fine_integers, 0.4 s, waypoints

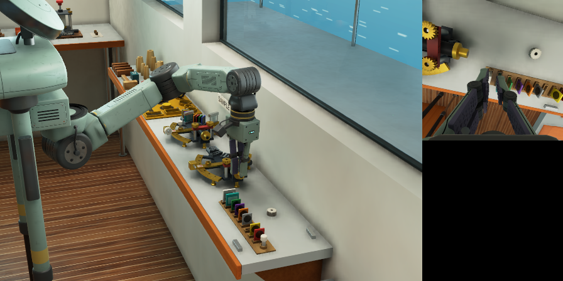R 633 -288 104, 0 0 -100, 15 -99 0, 12. Base. Camera -29 -1547 776, 38 84 -38, 91 -41 1
63291,-28754,10372,-31288,-2287,0,1200,0,0,0

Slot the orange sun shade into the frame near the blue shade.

59332,-38618,6381,-31394,1443,-24,1200,-1,6,0
